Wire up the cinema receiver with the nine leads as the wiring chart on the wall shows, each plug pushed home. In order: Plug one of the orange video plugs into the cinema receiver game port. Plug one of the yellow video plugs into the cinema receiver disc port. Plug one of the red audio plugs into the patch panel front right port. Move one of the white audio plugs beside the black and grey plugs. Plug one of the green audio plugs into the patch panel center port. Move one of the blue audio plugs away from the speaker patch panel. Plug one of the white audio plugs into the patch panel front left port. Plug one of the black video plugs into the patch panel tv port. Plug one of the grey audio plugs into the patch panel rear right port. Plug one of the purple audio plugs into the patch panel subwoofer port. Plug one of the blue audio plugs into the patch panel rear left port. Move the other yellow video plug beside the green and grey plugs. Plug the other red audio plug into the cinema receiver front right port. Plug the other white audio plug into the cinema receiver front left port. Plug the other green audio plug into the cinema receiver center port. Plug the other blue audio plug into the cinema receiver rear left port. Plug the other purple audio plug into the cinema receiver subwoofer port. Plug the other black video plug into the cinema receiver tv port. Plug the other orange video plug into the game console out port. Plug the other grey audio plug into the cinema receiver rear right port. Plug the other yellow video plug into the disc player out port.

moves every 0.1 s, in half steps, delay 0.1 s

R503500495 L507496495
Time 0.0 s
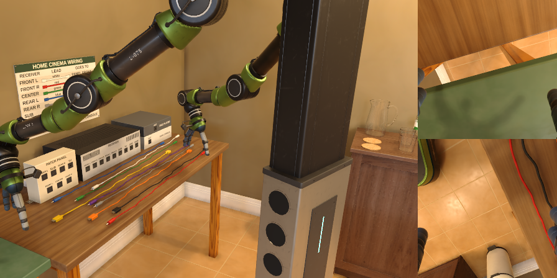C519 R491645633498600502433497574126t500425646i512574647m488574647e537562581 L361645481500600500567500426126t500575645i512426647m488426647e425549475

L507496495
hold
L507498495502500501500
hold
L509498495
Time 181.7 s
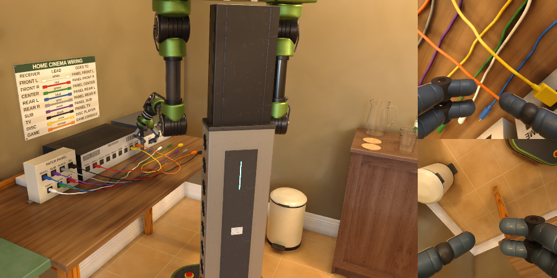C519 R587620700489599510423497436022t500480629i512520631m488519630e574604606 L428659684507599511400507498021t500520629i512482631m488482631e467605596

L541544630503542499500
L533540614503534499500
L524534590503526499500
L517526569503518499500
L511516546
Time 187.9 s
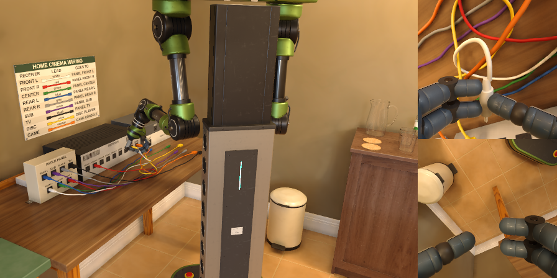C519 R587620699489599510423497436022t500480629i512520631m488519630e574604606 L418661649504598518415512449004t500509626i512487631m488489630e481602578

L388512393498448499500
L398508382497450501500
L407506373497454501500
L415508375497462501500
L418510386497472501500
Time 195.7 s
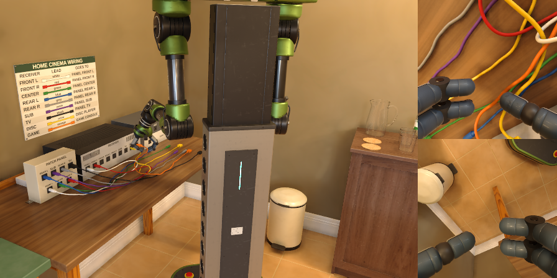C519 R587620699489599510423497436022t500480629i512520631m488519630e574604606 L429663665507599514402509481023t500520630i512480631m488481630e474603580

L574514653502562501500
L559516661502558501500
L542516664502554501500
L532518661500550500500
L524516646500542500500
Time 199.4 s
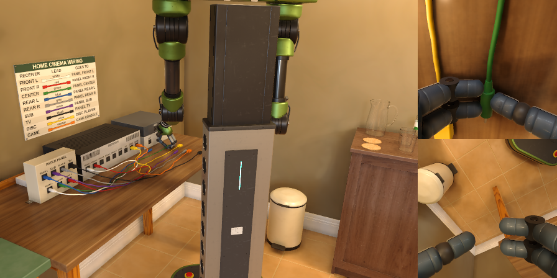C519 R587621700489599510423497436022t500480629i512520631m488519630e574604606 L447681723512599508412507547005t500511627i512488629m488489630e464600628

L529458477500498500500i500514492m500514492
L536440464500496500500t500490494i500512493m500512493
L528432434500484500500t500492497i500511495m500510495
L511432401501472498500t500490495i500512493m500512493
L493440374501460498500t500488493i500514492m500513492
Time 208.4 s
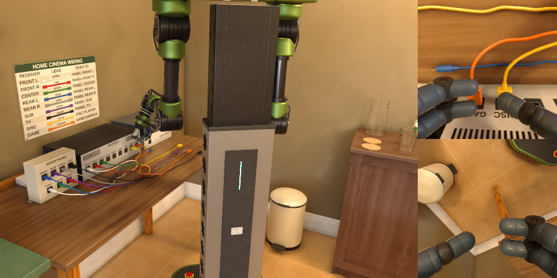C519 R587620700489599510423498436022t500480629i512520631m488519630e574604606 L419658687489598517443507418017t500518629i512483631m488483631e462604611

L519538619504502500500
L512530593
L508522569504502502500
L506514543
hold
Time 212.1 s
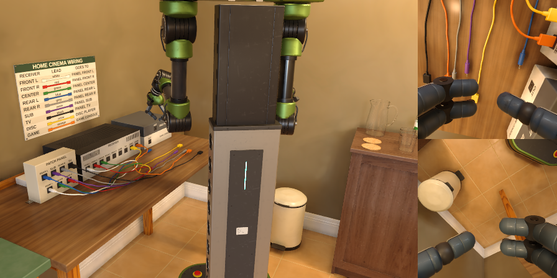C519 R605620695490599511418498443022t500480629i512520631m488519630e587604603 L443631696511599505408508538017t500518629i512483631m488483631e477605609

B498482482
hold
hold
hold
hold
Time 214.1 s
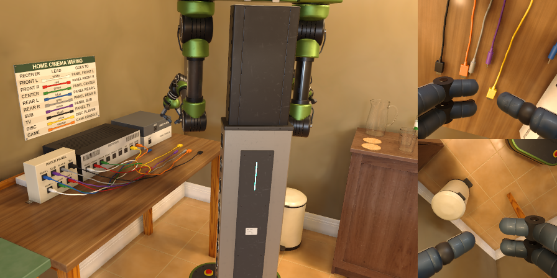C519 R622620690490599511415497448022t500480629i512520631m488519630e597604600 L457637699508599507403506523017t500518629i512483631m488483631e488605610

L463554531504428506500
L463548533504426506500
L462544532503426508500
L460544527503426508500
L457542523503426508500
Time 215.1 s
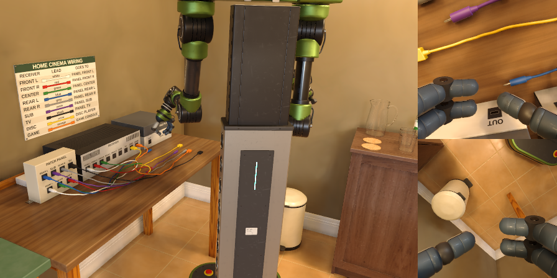C519 R622620691490599511415497448022t500480629i512520631m488519630e597604600 L440657708489599510428500431017t500518629i512483631m488483631e482601631

L436532484504432506500
L441528480504438506500
L445524480504448506500
L453518479503458504500
L462514481501470503500
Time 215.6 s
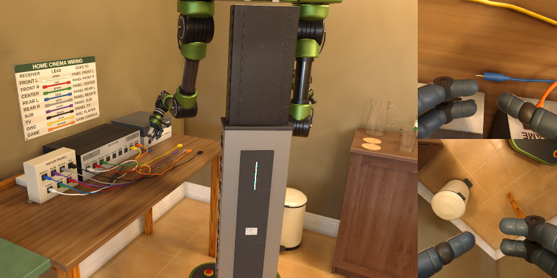C519 R622620691490599511415497448022t500480629i512520631m488519630e597604600 L428664706481598506465499406017t500518629i512483631m488483631e476598639

L476508486502480501500
hold
L496500494500496500500
L499498497
hold
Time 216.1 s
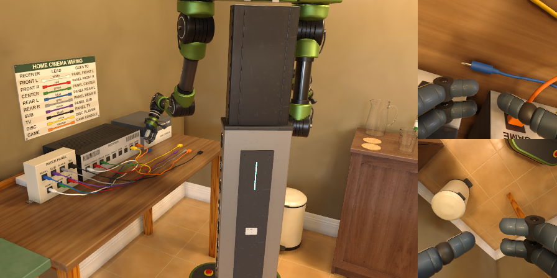C519 R622620691490599511415497448022t500480629i512520631m488519630e597604600 L423666703480598504478500402017t500518629i512483631m488483631e473597640

hold
L501512498
L499524497
L499538497
L499542497
L499544497
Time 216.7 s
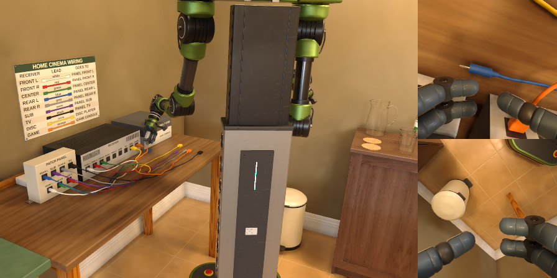C519 R622620691490599511415497448022t500480629i512520631m488519630e597604600 L423669703480598504478500402017t500518629i512483631m488483631e473596641

L499542497502500501500
L499538497
L502532496
L501524498
L504518497
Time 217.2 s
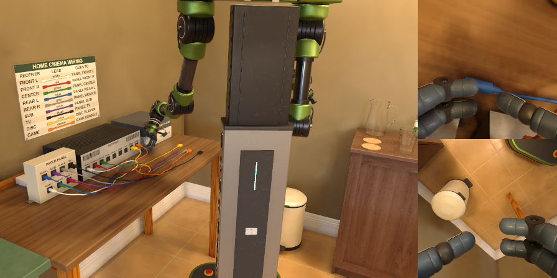C519 R622620691490599511415497448022t500480629i512520631m488519630e597604600 L422677703479598504478500402017t500518629i512483631m488483631e472595643

L506512496
L510506494
L517504488
L523502485t500501500
L529502483
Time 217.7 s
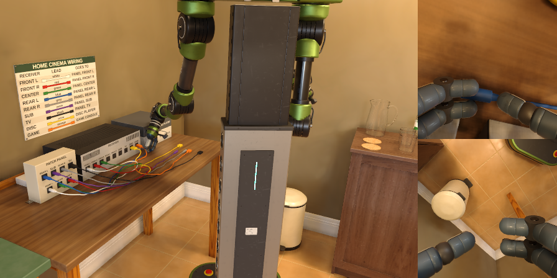C519 R622620691490599511415497448022t500480629i512520631m488519630e597604600 L424679703479598505478500402017t500518629i512483630m488483630e472595643

L530502484
L530502484t500501501m500499501
L529502483
L525502486i500499501m500499502
L521500488
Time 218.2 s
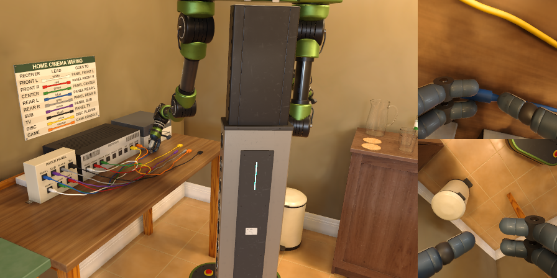C519 R622620691490599511415497448022t500480629i512520631m488519630e597604600 L429679700479598505478500402017t500518629i512483630m488483630e476598639

L516486490
L508472493500502500500
L503466495498514499500
L502470496499528497500
L502478496499546497500t500499500m500500499
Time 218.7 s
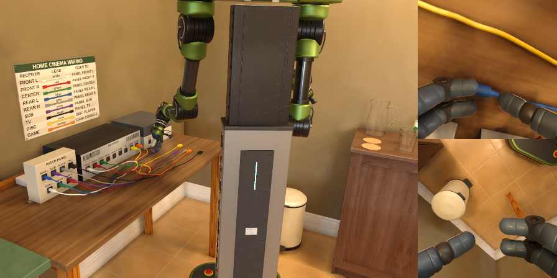C519 R622620691490599511415497448022t500480629i512520631m488519630e597604600 L431676699480598505477500403019t500519630i512483631m488483632e478599635

L499484497499560497500
L499488497497570496500
L499490497497576496500
L499490497497578496500
L499492497497578496500
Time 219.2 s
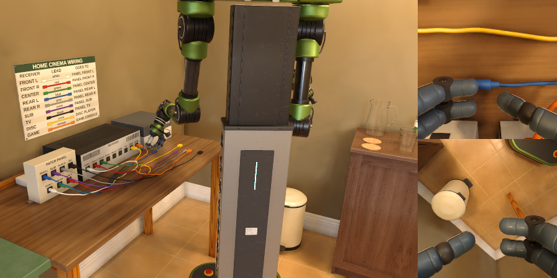C519 R622620691490599511415497448022t500480629i512520631m488519630e597604600 L432673699486598511441500419018t500518630i512483631m488483631e481602628

L498490499498578495500
L499492497498578495500
L499492497500578496500
L498492499499578497500
L498492499499578497500
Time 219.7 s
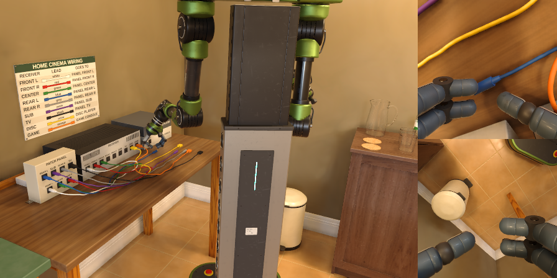C519 R622620691490599511415497448022t500480629i512520631m488519630e597604600 L432672699497599514408502461018t500518630i512483631m488483631e483604619

L497490501499576497500
L498492499499574497500
L497492501499572497500
L497492501499564497500
L497494501499556497500
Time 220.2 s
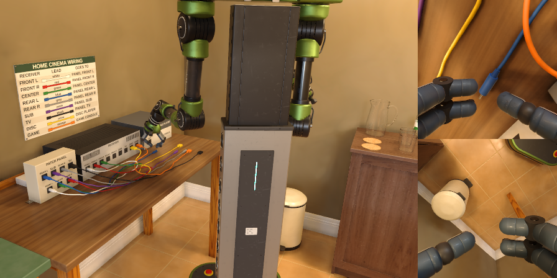C519 R622620691490599511415497448022t500480629i512520631m488519630e597604600 L431670699506599512401505511018t500518630i512483631m488483631e485604614

L498496504499544497500
L498498504501532498500
L499498502501520498500
hold
hold
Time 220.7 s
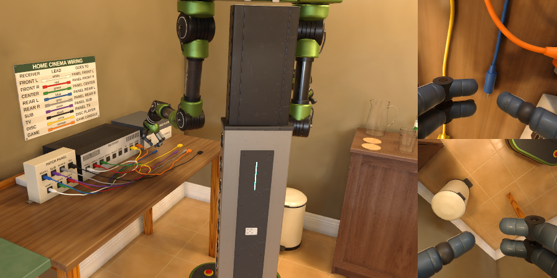C519 R622620691490599511415497448022t500480629i512520631m488519630e597604600 L431670700511599509409507540018t500518630i512483631m488483631e484604614

hold
hold
hold
L502512501500502500500
L501528503500504500500
L500540504498506499500
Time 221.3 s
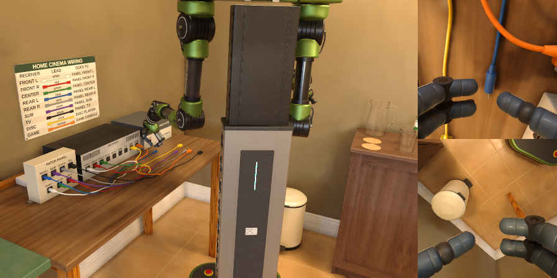C519 R622620691490599511415497448022t500480629i512520631m488519630e597604600 L431670700511599509409507542018t500518630i512483631m488483631e484604614

L501544503498506499500
L501540503
L500536500
L500528500
L501520498
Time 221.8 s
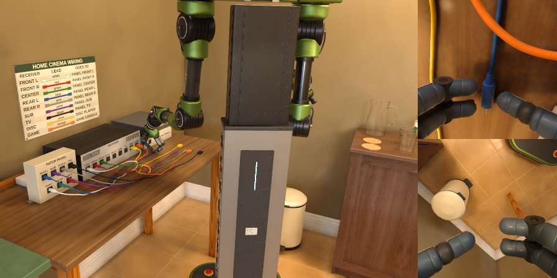C519 R622620691490599511415497448022t500480629i512520631m488519630e597604600 L431678701512599507411508544018t500518630i512483631m488483631e483604616

L501512498
Lt500501500
L502506496500500500500
Lt500502501
hold
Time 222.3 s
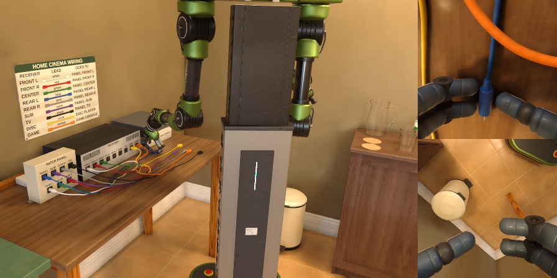C519 R622621691490599511415497448022t500480629i512520631m488519630e597604600 L431680701512599508411507545017t500517628i512483631m488483631e483604617

Li500500499
Lt500498502i500505500m500504500
L502506496t500497502m500505500
L504508497t500497501i500505500m500505500
Lt500496501i500506500m500505500
Lt500501501i500501500m500502500
Lt500494497i500505497m500505497
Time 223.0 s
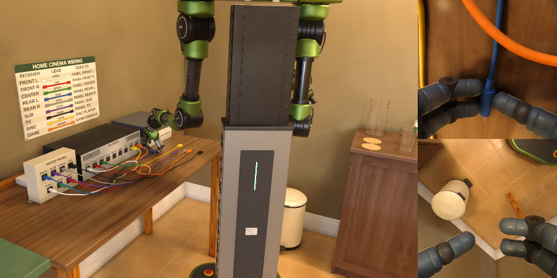C519 R622620691490599511415497448022t500480629i512520631m488519630e597604600 L431680702511599508411507545009t500513628i512488631m488487631e483604617

L505508494t500487491i500510493m500510493
L512498490t500482487i500515491m500514491
L521486486i500514492
L536466478t500485490m500514492
L546448469500496500500t500489494i500513493m500512494
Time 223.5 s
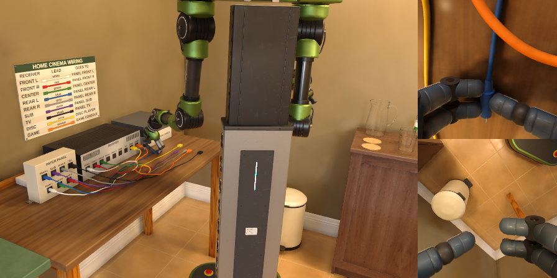C519 R622621691490599511415497448022t500480629i512520631m488519630e597604600 L432681701512599507411507545004t500510626i512488630m488489630e483604616

L548434443500480500500t500492496i500511494m500510495
L539430417500464500500t500491495i500512493m500510494
L522436393501448498500t500488493i500513492m500512493
L504444379501440498500t500486491i500515491m500513492
L488454376499434497500i500516490m500514491
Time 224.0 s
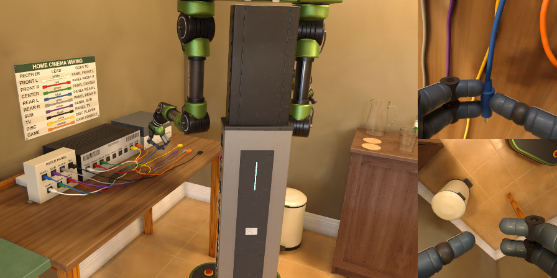C519 R622620691490599511415497448022t500480629i512520631m488519630e597604600 L440669689510599510405507531005t500511626i512488630m488489630e491605602

L478462378498432499500t500485490
L468468384498430499500t500485491m500515491
L458474390498430499500
L446482397498430499500
L436488404498430499500
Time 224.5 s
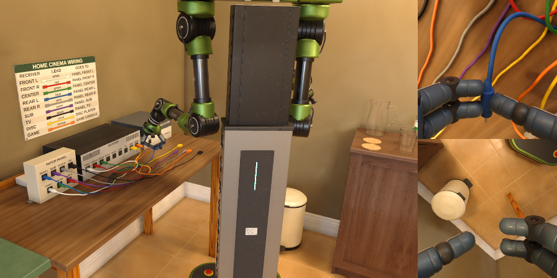C519 R622620691490599511415497448022t500480629i512520631m488519630e597604600 L436661666506599514401508486004t500510626i512488630m488489630e500603591

L423496413498430499500
L412502421498430499500
L400508428498430499500
L390514434498430499500
L385522443498434499500
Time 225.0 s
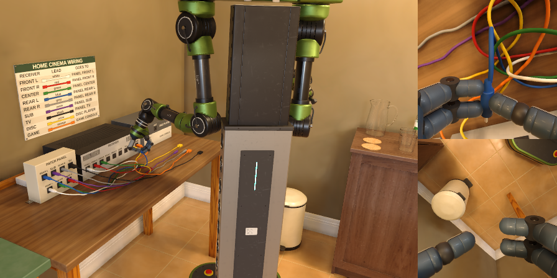C519 R622620691490599511415497448022t500480629i512520631m488519630e597604600 L421661649501599515419509442004t500510626i512488630m488489630e501604596

L384526454497442501500
L395530468497454501500
L410530480497468501500
L432528493
L453522501500490500500
